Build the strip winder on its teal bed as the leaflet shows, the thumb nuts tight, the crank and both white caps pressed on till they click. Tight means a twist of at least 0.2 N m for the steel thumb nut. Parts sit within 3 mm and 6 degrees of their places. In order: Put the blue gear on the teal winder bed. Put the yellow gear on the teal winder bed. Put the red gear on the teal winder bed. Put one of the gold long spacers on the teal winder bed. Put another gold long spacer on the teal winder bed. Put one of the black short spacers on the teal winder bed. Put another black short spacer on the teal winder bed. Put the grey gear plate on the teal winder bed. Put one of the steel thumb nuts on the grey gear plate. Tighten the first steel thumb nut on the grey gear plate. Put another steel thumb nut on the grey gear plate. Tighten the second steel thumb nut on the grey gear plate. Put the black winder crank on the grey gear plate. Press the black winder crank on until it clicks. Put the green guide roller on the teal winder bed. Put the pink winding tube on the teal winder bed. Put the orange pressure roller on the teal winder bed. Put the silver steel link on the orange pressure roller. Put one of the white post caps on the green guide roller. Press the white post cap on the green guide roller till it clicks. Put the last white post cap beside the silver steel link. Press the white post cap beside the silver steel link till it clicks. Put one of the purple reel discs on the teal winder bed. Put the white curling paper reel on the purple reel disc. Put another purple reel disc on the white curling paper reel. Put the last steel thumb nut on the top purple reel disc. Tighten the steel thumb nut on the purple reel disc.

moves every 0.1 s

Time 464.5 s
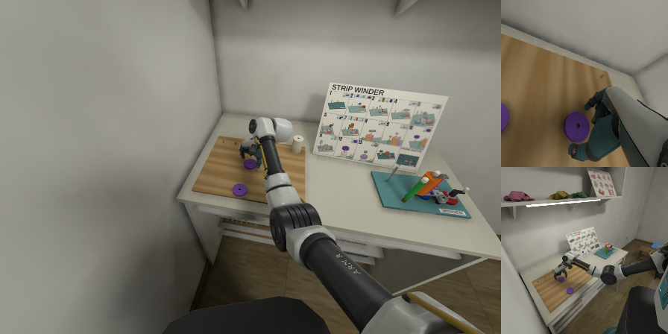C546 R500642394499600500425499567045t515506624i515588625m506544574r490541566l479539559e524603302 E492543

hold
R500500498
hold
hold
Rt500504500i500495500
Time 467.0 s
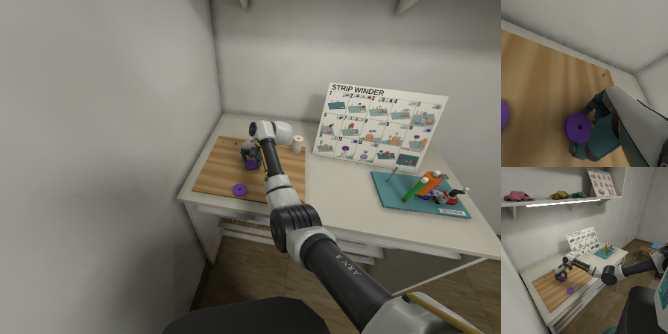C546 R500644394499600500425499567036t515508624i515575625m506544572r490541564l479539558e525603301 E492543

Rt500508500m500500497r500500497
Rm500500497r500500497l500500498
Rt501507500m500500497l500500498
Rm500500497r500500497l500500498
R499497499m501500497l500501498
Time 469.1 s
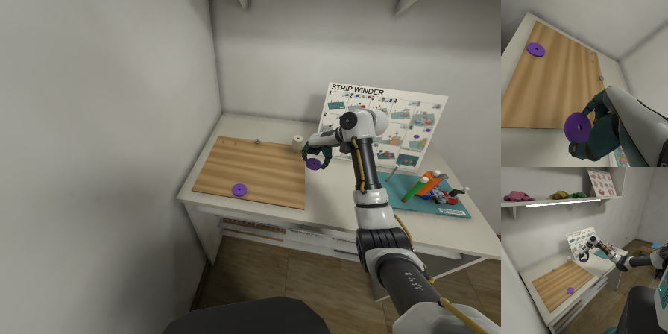C546 R558622374500600501420500560037t515508625i515574625m506545565r490541558l478540552e575609290 E492543

R548483482500498500500
R548484482500498500500
R547484482499498500500
R537486485499498501500
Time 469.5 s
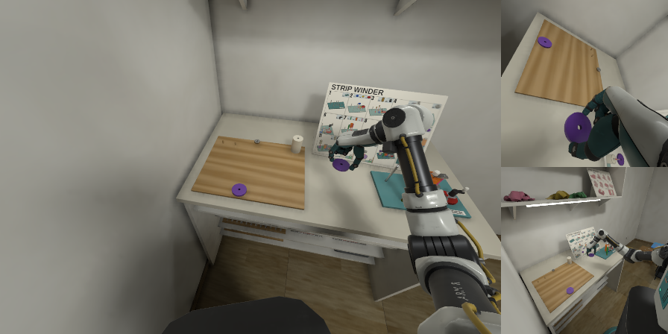C546 R579615367500600501418500557037t515508625i515574625m506545565r490541558l478540552e595599282 E492543

R518492492
R503497497500500500500
hold
hold
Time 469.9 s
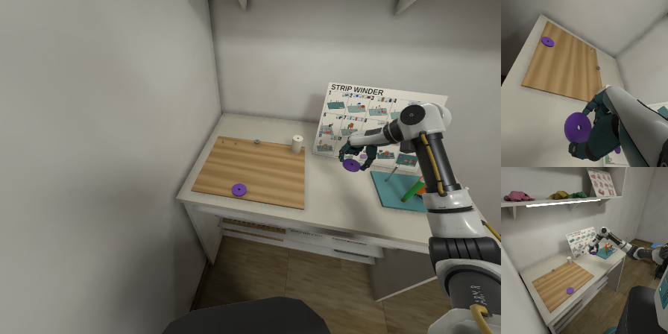C546 R583614365500600500418500557037t515508625i515574625m506545565r490541558l478540552e600596280 E492543

B502497497
B509488490
R501499500t499508500m500500499r500501499l500501500 B519476479
B527464470
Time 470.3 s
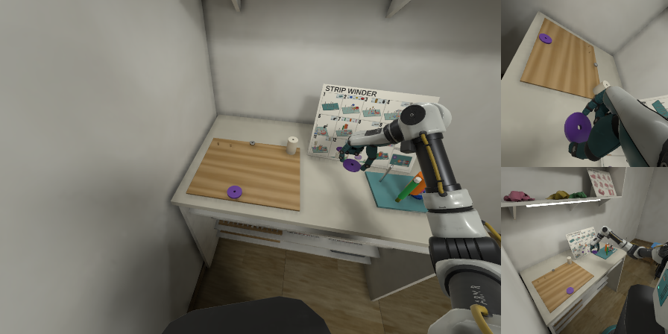C546 R584613366500600501418500557037t515508625i515574625m506545565r490541558l478541552e602596282 E492543

B532457463
B534455462
B531458464
B525466471
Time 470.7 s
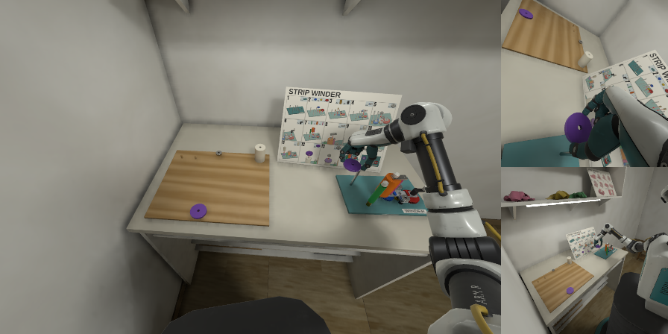C547 R583615365499600500418500557037t514508625i515574625m506545564r490542557l478541552e599596279 E492543

B517477480
B508490490
hold
Rt502508500
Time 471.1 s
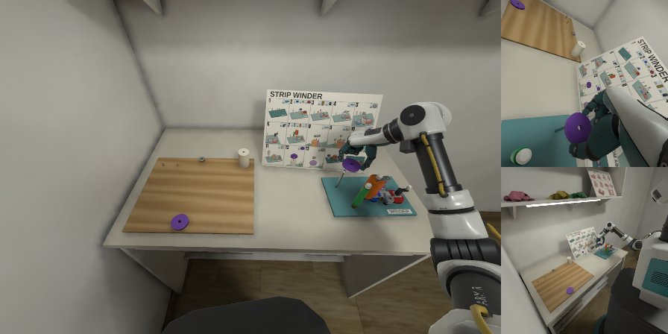C546 R582614364500600500418500557037t514508625i515574625m506545564r490542557l478541552e599596279 E492543

hold
hold
hold
hold
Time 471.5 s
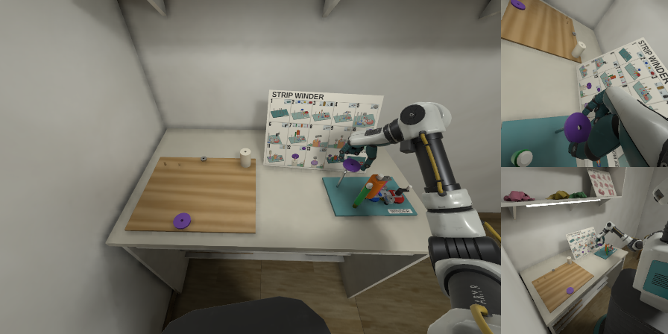C546 R584614365500600500418500557037t515508625i515574625m506545564r490542557l478541552e600596280 E492543

hold
hold
hold
hold
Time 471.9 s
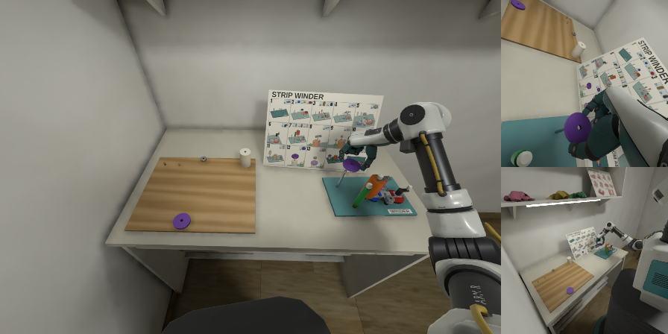C546 R583614365500600500418500557037t515508625i515574625m506545564r490542557l478541552e600596280 E492543

R495502500
R490505501499499500500
R491504500
hold
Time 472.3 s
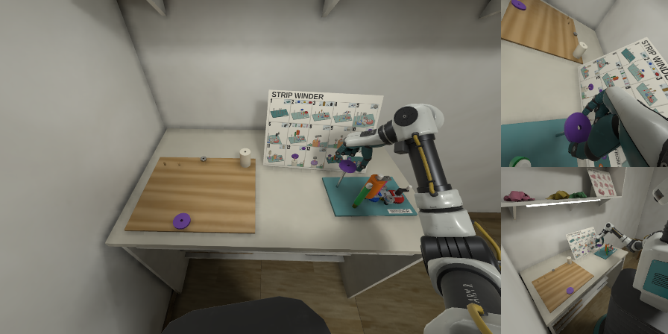C546 R581616365499600499417500556037t515508625i515574625m506545564r490542557l478541552e597598282 E492543

hold
hold
R500504499500500499500
R500509499
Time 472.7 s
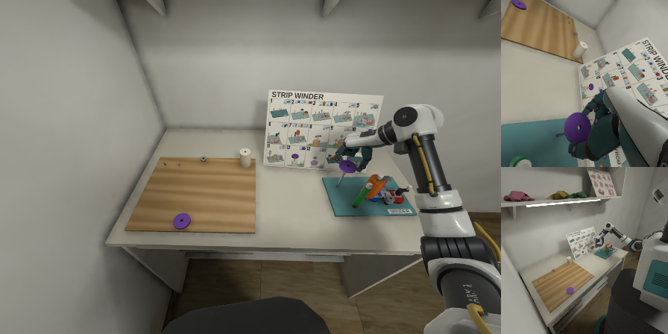C546 R581616365500600499417500556037t515508625i515574625m506545564r490542557l478541552e597598281 E492543

R499511499
R499507499
R499503499
R499500499t499508499i501493499
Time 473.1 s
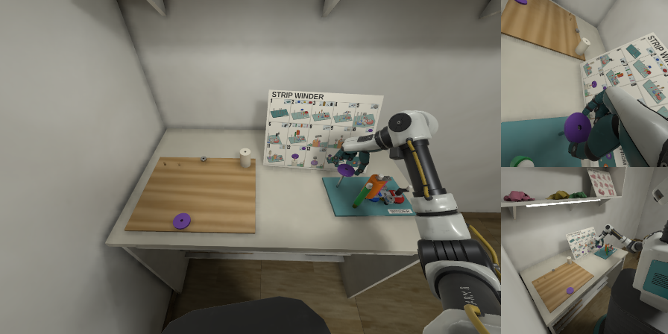C546 R581621365500600499417501556037t515508625i515574625m506545564r490542557l478541552e597600280 E492543

hold
hold
R499507499
R500516499499500500500
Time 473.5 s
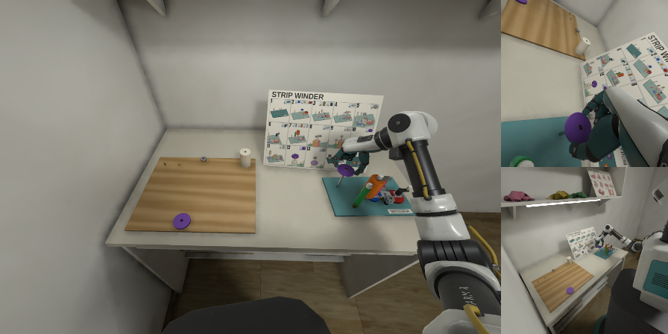C546 R581622366500600499417501556037t514508624i515574626m506545564r490542557l478541552e596600280 E492543

R500517500495500503500
R501513501491501506500
R501511502488501508500t502508500
R501512502487500509500
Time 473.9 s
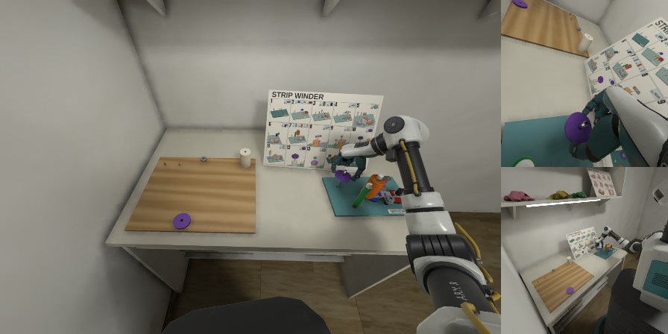C546 R581629366493599488418501557037t515508624i515574626m506545564r490542557l478541552e592601285 E492543

R501515501488500509500
R500520500489500507500
R500523500491500505500
R499522500494500503500t499507500i501492499
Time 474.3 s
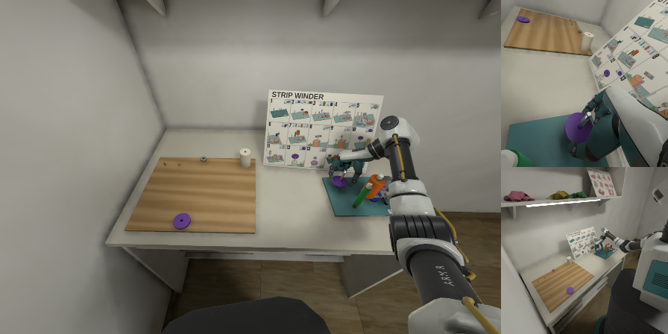C546 R582637366482594472417501556037t516508624i515575626m506545564r490542557l478541552e585598293 E492543

R499517499497500502500
R499511498
R499504498
hold
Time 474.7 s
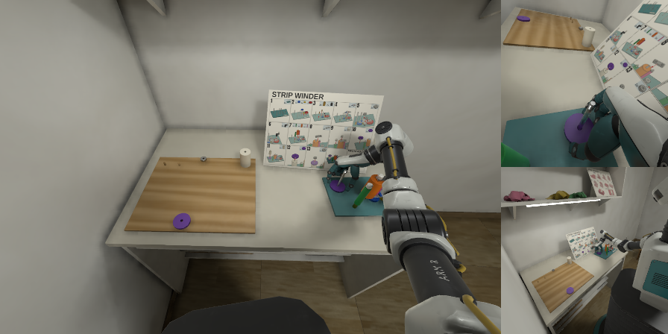C546 R581643366480593469417501556037t515508624i515574626m506545564r490542557l478541552e583597296 E492543

hold
Rt500504500i500497500
Rt500499500i500500501
Rt500498500i500502500
Rt500496500i500504500
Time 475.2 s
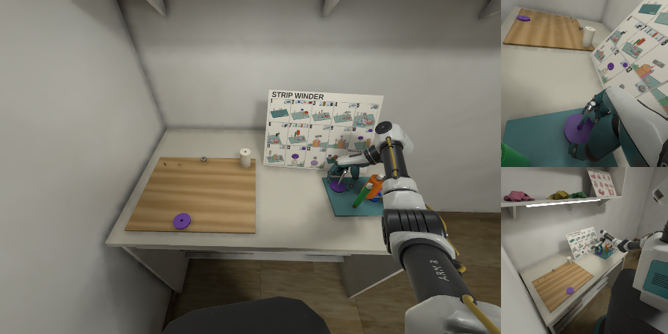C546 R581643366480593469417501556038t515507624i515575626m506545564r490542557l478541552e583597296 E492543

Rt500495500i500512499m500499502r500500502l500500502
Rt500497500i500513499m500499505l500499504
Rt500502500i500512499m500500506r500498506
Rt500505500i500507499m500500506r500499504l501498504
